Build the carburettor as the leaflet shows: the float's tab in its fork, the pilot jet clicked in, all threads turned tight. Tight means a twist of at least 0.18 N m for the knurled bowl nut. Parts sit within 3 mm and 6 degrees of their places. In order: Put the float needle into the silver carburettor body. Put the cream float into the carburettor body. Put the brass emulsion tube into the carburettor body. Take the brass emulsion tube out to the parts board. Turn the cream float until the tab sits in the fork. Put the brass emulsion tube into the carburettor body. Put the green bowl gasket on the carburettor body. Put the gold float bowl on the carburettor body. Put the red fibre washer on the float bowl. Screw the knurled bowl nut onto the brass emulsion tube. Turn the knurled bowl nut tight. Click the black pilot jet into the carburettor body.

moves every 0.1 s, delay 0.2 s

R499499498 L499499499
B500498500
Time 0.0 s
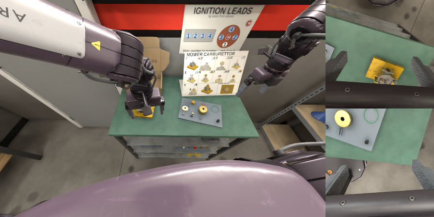C556 R598596333500600500598500519110e610507260 L481601307500600500402500481110e433488259

B500492499
B500484498
B500476496
L503500499 B499469495
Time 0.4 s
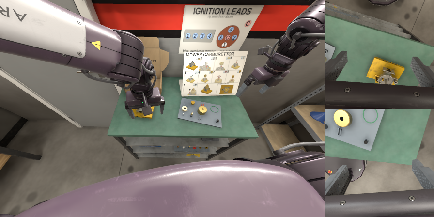C556 R598596333500600500598500519110e610507260 L482601307500600500402500481110e434488259

B499462495
B499457494
B499453493
B499449493
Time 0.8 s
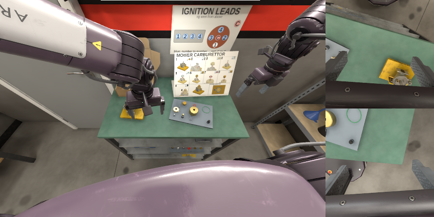C556 R598596333500600500598500519110e608508260 L482601307500600500402500481110e432488259

B499446493
B499445493
B499445492
B499446492
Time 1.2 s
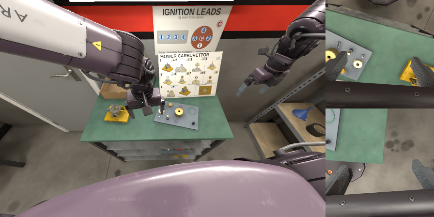C556 R598596333500600500598500519110e607508260 L482601307500600500402500481110e431488259

B499448493
B499451494
B499455494
B499461494
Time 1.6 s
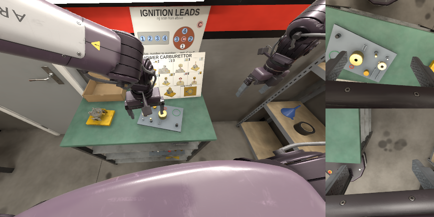C556 R598596332500600500598500519110e606507260 L481601306500600500402500481110e430488259

B500467495
B500474496
B500481497
B500489499
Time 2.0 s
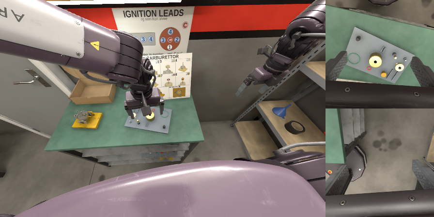C556 R597596333500600500598500519110e607507260 L481601306500600500402500481110e430488259

hold
hold
hold
hold
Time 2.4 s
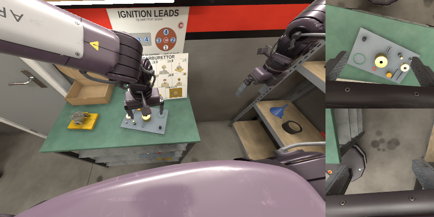C556 R597596332500600500598500519110e609507260 L480601306500600500402500481110e432488259

hold
L497504501500494500460
L490509503500487500460
L486512505500483500460
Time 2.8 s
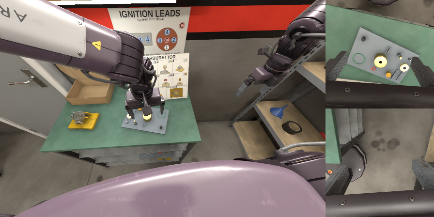C556 R598596333500600500598500519110e610507260 L481601307500600500402500480110e434488260

L485514505500482500460
L485514505501482500460
L486513505501482500460
L488513504500482500460e489513513
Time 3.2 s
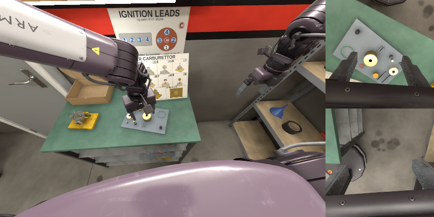C556 R598596333500600500598500519110e610507260 L476607309500600499410500456070e431491263

L487513505500482500465e484517516
L486513506501482500500e481519516
L486513506501482500500e482520515
L487513505500482500500e483521514
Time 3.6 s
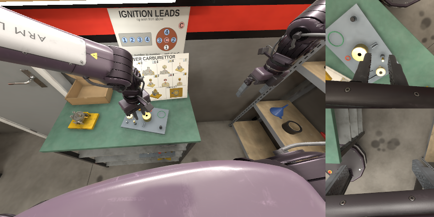C556 R598596333500600500598500519110e609508260 L470613312500600500426500433023e425496269

L487513504500482500500e483522513
L487513505500482500500e482523512
L487513505500482500500e484522510
L486513505501482500500e487519508
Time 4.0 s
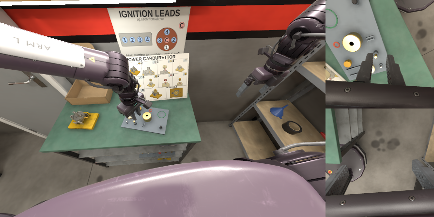C556 R598596332500600500598500519110e610507260 L465619315500600500448500415022e416505274

L486513506501482500500e488519507
L487513505500482500500e487521507
L487513505500482500500e489519506
L486513505500482500500e492516505
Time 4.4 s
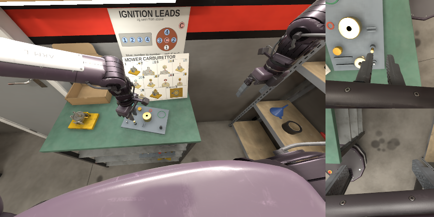C556 R598596332500600500598500519110e610507260 L459625318500600500473500404022e409514277

L486513505501482500500e491518504
L487513505501482500500e490522504
L487513505500482500500e491520503
L486513505500482500500e495515503
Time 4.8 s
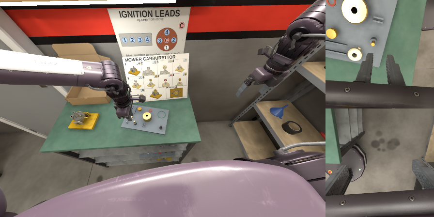C556 R598597332500600500598500519110e610508260 L453631320500600500500500400022e404522279

L487513505500482500500
L487514505500482500500
L487513506501482500500
L487513505501482500500
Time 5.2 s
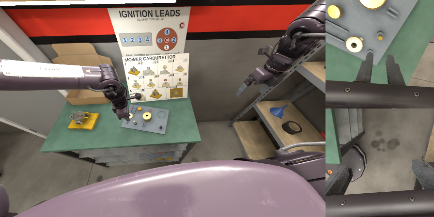C556 R598596332500600500598500519110e610507260 L448638323500600499528499404022e401529280

L487512505500483500500
L489510504500486500500
L491508503500489500500
L495504501501494500500
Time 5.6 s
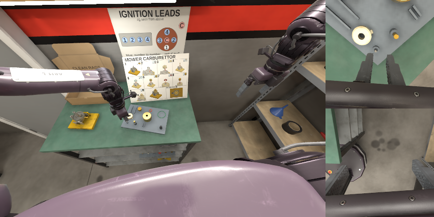C556 R598596332500600500598500519110e610507260 L442643326500600500552500415022e399534280

L498501499501498500500
hold
hold
hold
